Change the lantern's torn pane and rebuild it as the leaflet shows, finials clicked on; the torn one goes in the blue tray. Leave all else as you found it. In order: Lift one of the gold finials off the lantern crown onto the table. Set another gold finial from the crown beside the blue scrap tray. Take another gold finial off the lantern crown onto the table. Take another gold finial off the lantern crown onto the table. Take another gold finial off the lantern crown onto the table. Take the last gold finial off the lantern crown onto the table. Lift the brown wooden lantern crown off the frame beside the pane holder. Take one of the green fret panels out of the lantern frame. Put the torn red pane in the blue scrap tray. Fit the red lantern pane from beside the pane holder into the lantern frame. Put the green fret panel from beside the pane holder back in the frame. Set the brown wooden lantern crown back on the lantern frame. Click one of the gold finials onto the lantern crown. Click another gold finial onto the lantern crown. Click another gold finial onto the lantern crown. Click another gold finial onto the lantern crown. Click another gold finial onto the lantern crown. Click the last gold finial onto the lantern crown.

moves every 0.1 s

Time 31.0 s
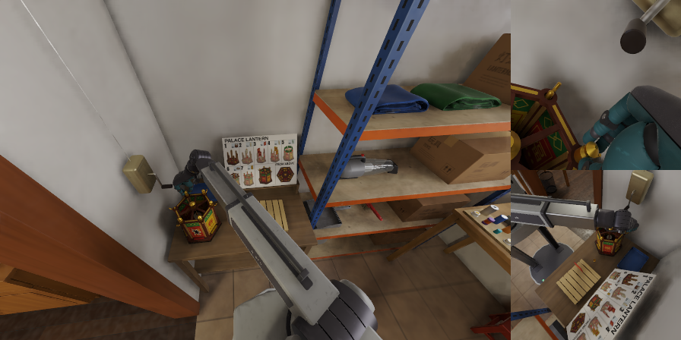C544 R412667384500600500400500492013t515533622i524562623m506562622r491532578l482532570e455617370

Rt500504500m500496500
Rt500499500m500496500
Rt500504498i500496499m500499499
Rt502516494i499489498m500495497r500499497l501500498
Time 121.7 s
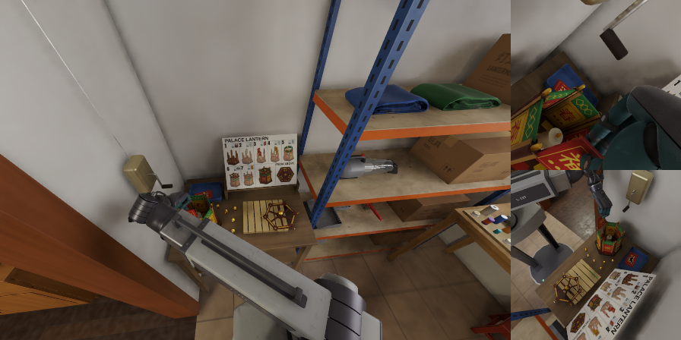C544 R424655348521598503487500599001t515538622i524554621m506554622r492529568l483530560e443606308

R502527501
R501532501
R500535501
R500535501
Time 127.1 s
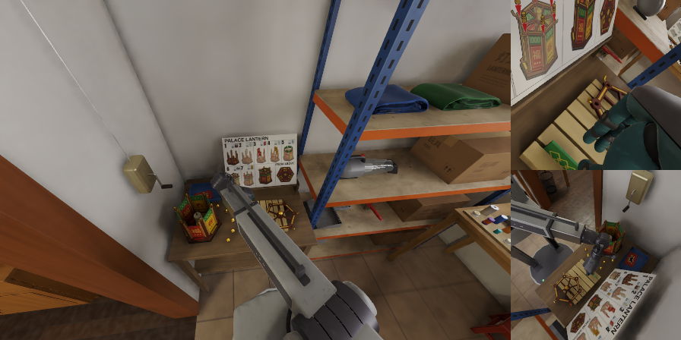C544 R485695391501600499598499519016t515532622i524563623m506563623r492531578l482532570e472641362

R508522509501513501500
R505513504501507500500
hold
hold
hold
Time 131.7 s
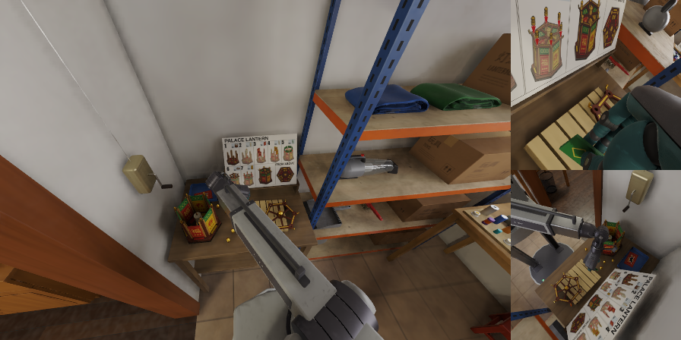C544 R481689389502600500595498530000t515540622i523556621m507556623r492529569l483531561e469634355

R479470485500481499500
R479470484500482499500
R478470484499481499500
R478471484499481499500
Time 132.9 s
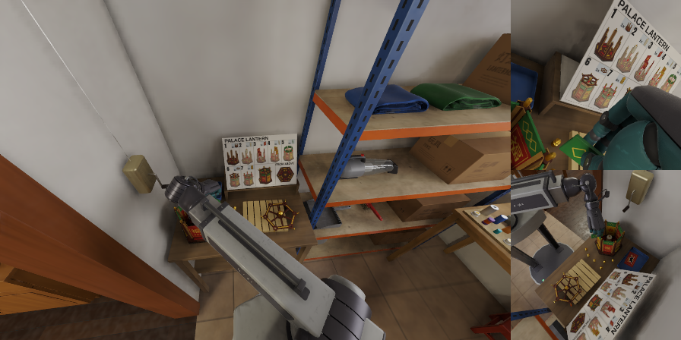C544 R448654364509600502537495593000t515540622i523556621m507556623r492529569l483531561e457608321

R468500477500481499500
R468500477500481500500
R468501477499481500500
R469503477499481499500
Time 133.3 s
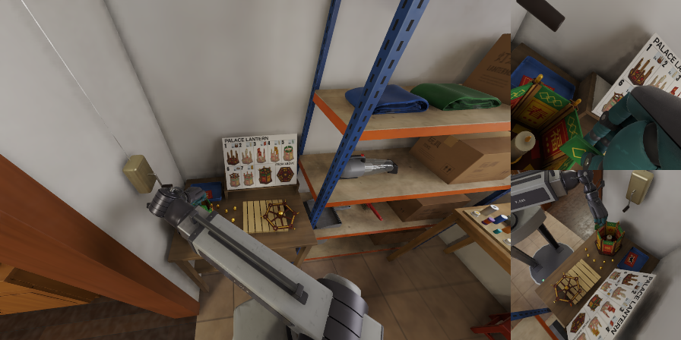C544 R434654354510599504510495599000t515540622i523556621m507556623r492529569l483531561e452608311

R474510481499482499500
R480517486499483500500
R490521493499489500500
R497521498
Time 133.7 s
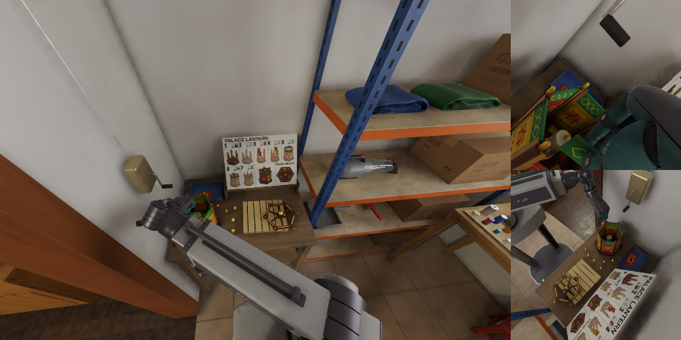C544 R425659348510599506487496599000t515540622i523556621m507556623r492529569l483531561e450612306

R501513501
hold
hold
hold
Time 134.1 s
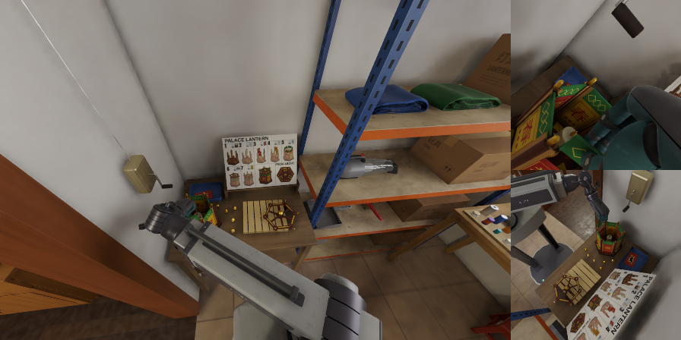C544 R425664347510599505486496599000t515540622i523556621m507556623r492529569l483531561e450615306

R500502501
R500504501500499501500
R500505502
R501504502
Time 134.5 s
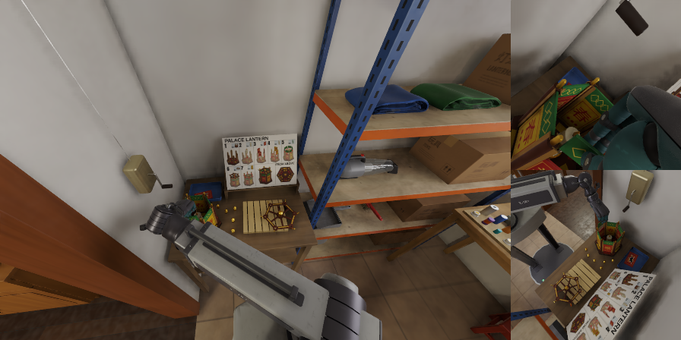C544 R425665348509599506485496599000t515540622i523556621m507556623r492529569l483531561e450616306

R501503502
R500502501
R499501501
R499501501
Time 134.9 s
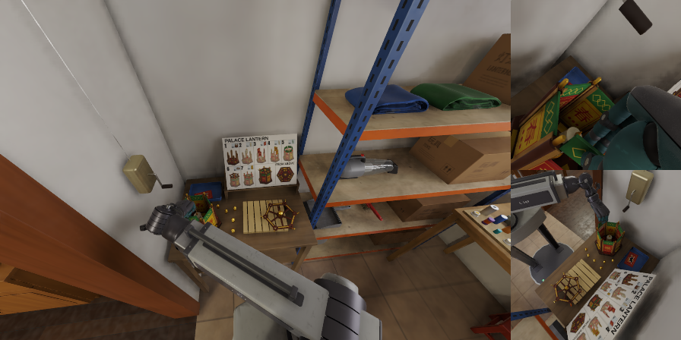C544 R424666348509599506485496599000t515540622i523556621m507556623r492529569l483531561e450617306

R500502501499500501500
R502503501499500503500
R504505501499500506500
R505505501499500508500
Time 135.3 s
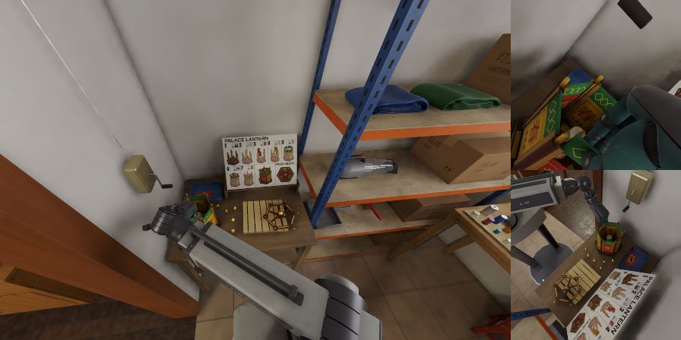C544 R425668348505600505486496599000t515540622i524556621m507555623r492529569l483531561e452618306

R504503501
R502501502500500502500
hold
hold
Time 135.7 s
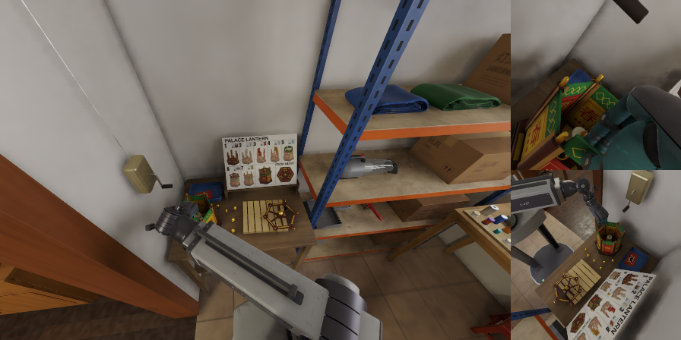C544 R425669348500600504486496599000t515540622i524556621m507555623r492529569l483531561e455619307

R501502501
R502506500500501500500
R501510500
R501513501
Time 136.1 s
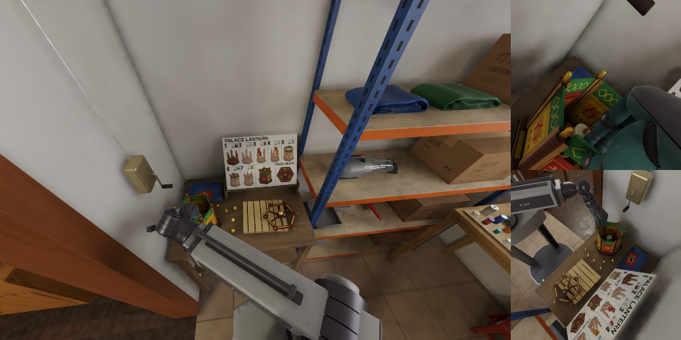C544 R425671347500600504487496599000t515540622i523556621m507555623r492529569l483531561e455621306

R501512502
R501510501
R501506501
R501503501
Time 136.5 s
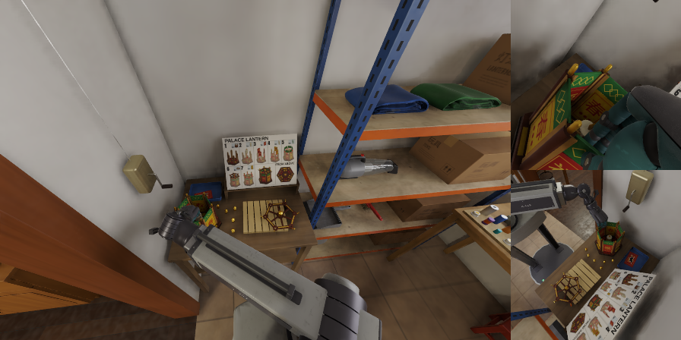C544 R425676348500600504487496599000t515540622i524556621m507555623r492529569l483531561e455625306

hold
hold
hold
Rt500503499i500499500m499498499r500500499
Rt500499500i499500500m500501500r500500501
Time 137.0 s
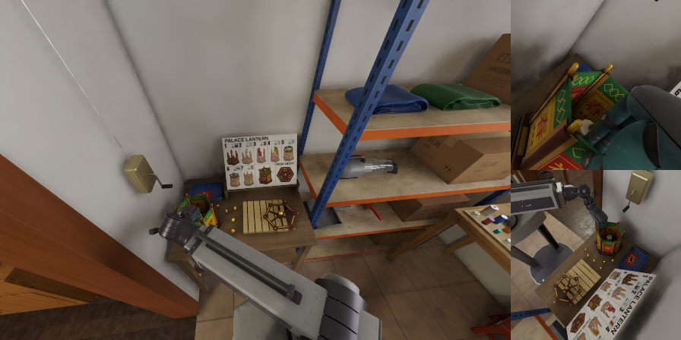C544 R425676347500600504487496599001t515540622i524557622m507556623r492529569l483531561e455625306

Ri500501500r499500500
Ri500501500r500500499
Rt500499500m500501500r500500499
Ri500502500m500502500
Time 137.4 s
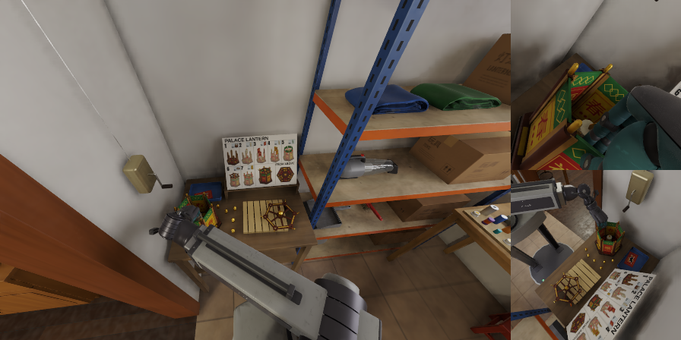C544 R425676347500600504487496599004t515538622i523558622m507557623r492529569l483531561e455625306

Rt500495500i501506500m500505500r500501500
Rt500490500i501511501m500510500r500501503l499500502
Rt500488500i500515501m500512500r499500504
Rt500488500i500515501m499511500r499500505l500499505
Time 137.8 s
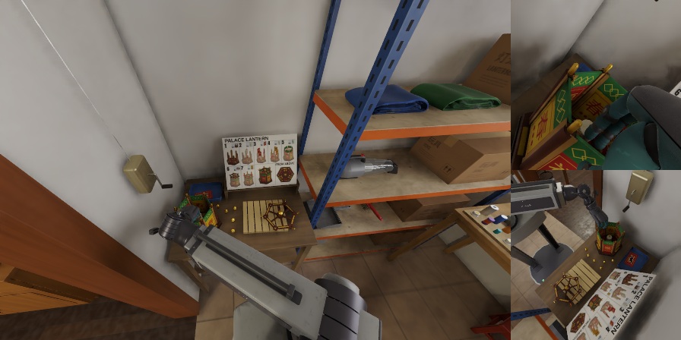C544 R425676347500600504487496599023t515530622i524568623m507567623r492530572l483531562e455625306

Ri500509500r499501505l500502507
Rr500502504l500502507
Ri499500500r500501502
Ri500498500
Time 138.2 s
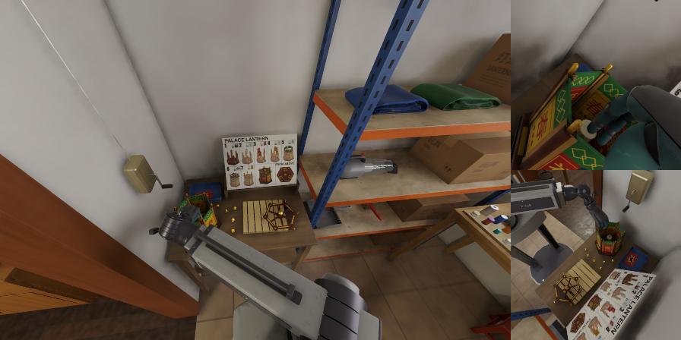C544 R425676347500600504487496599038t515522622i524577623m506573623r491531578l482532569e455625306

R501493501
R501480501i500497500
R503466504500498500500i500497500l500500501
R505456510500494500500
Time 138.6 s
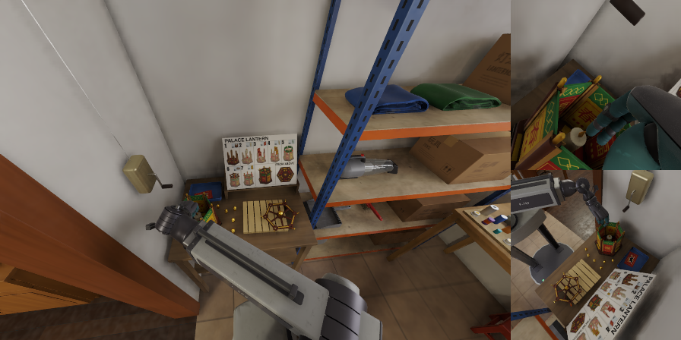C544 R426665348500600504484496599036t515522622i524573623m506573623r491531578l482532570e455619307

R508452517499491500500
R510451522499490500500
R512451526500489500500
R512452526500489500500
